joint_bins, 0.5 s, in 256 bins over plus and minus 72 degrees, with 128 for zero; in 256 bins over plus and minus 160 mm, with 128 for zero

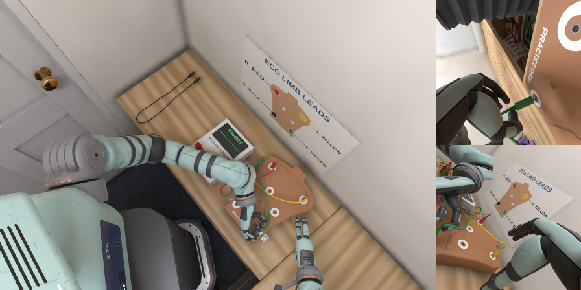R joints 84 45 -107 86 -142 -18 -124, 519 -25 143, 14 40 -91, 29 86 42, 81, tips 13 -10 103, 18 89 104, 3 90 105. L joints 22 22 -29 95 101 -73 -107, 431 15 80, 58 -56 -59, 70 72 0, 8, tips 15 -25 90, 15 -54 91, 5 -36 61. Torso joints 316. Base. Camera 317 -25 1056, 5 34 -94, 97 -23 -3

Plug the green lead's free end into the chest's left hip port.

128 128 128 128 128 128 128 255 128 128 128 128 128 128 128 128 128 129 128 128 127 128 128 127 28 128 128 128 128 129 127 128 128 128 128 128 128 128
